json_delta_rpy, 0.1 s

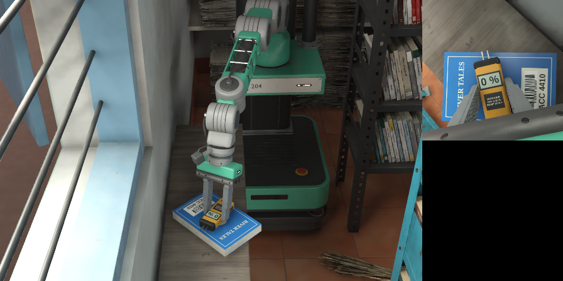R 783 -186 46, 27 -8 -96, -52 -85 -7, 44. Camera 1932 -152 1068, -82 -3 -57, -1 100 -3

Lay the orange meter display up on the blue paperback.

{"arm": {"position": {"x": -0.6, "y": 0.2, "z": 0.0}, "grip": 0.65}}
